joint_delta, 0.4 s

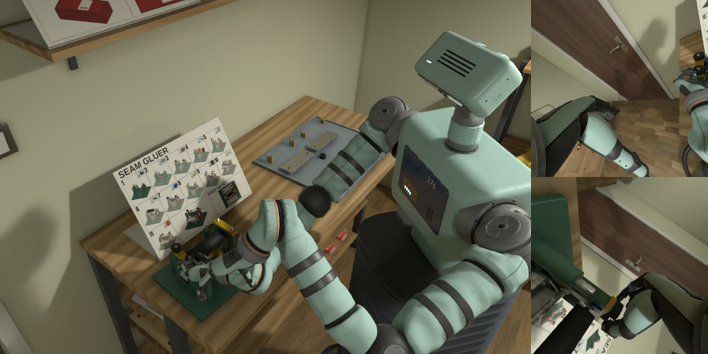R joints 54 -2 -38 52 -18 -97 36, 629 -112 150, 27 -93 -24, 96 28 0, 23, tips 12 15 104, 12 64 105, 5 36 60. L joints 65 31 -31 98 81 -128 94, 559 112 292, 0 0 -100, -100 0 0, 81, tips 13 10 103, 18 -89 104, 3 -90 105. Torso joints 310. Base. Camera 608 659 992, -18 -77 -61, -97 23 0

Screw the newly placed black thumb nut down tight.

R438585449669527584406499t500501500i500501500m500501502 B500500500
